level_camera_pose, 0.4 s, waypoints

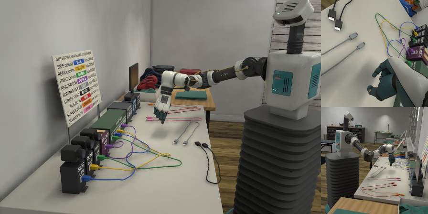R 26 442 1259, -10 93 36, -20 33 -92, 13, tips 15 27 124, 15 67 125, 7 43 74, -10 40 66, -22 39 59. Base. Camera 1325, 1 28 96, 100 -2 0
R507610565490593536480533408013t500500500i500500500m500500500r500500500l500500500 B500500500

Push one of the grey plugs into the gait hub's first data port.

R512611555468594514530524408012r500499500l501500500
